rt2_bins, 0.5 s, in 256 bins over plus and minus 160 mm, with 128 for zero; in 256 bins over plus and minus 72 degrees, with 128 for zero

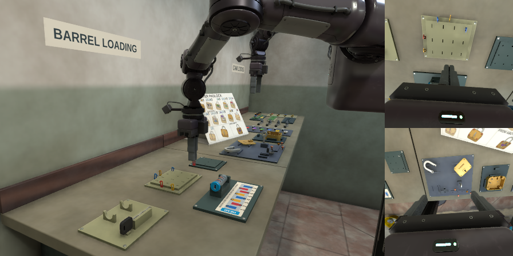R 417 -317 286, 0 0 -100, 0 -100 0, 110. L 497 185 92, -2 0 -100, -2 -100 0, 1. Base. Camera 185 856 325, 42 -89 -19, -90 -43 3

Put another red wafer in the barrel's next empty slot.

0 128 128 128 128 128 128 0 58 139 127 128 126 128 255 128 128 128
